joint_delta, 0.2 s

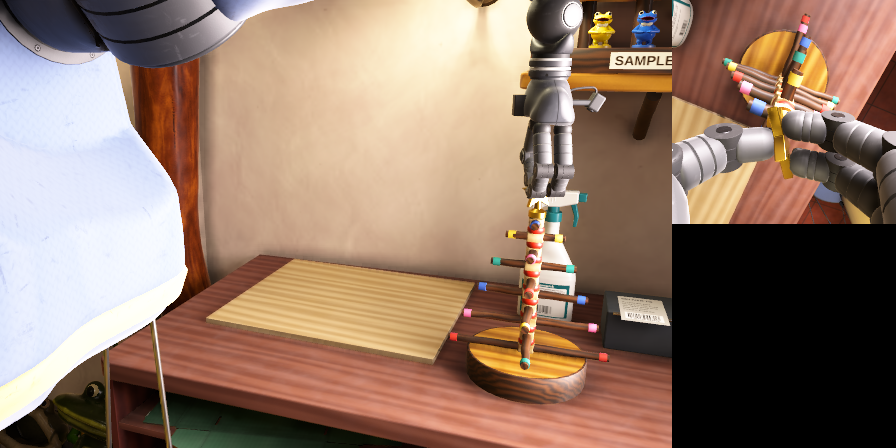R joints 130 61 -133 115 -76 13 -66, 653 -469 311, 0 0 -100, -92 -40 0, 4, tips 0 -16 159, 15 7 160, -15 14 161. Torso joints 773. Base. Camera -331 -591 524, 87 42 -27, 43 -90 0

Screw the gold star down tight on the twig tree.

R498498499500500498512505t500497500i500504500m500503500 B500500500
